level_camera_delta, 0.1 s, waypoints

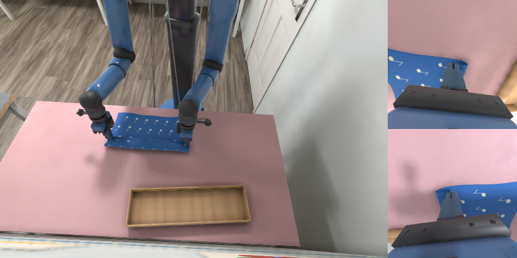R -372 804 427, 0 99 -14, 7 14 99, 2. L -1 804 401, -1 99 -14, -7 -14 -99, 3. Camera 1624, 3 86 51, 100 -4 0

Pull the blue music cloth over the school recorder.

R499519499501500500520 L500519499500500500519
